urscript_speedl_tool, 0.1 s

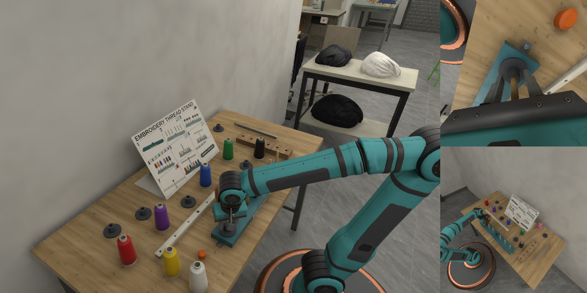R 34 827 702, -4 98 18, -98 0 -22, 42. Base. Camera 883, 0 57 82, 100 -1 0

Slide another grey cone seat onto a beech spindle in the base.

speedl(in_tool([-0.020, -0.002, -0.075, 0.00, 0.00, 0.00]), a=5)
rq_move(157)
set_base([0.000, 0.000, 0.00])
